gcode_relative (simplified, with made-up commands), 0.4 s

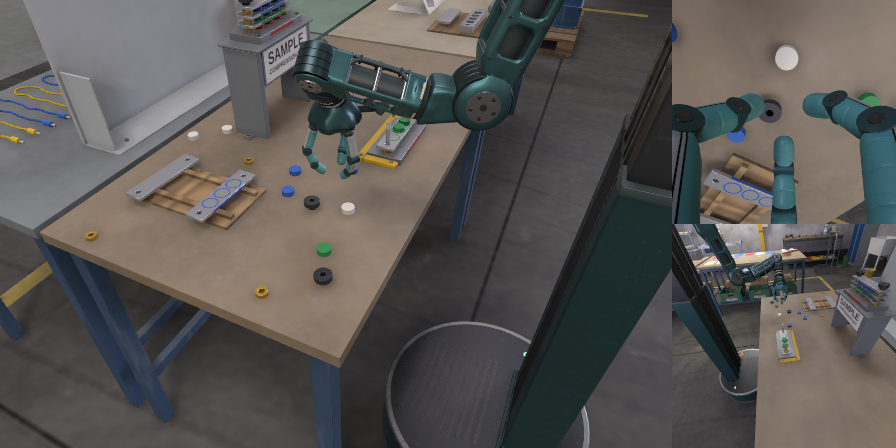R 408 54 917, 0 -1 -100, -7 100 -1, 37, tips 0 -27 152, 23 13 153, -23 13 152. Base. Camera 45 763 1442, 35 -68 -65, -90 -45 -2

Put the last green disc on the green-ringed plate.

G91 G1 X-23.5 Y88.8 Z-14.5 A0.1 B-0.1 C13.7 S37.0
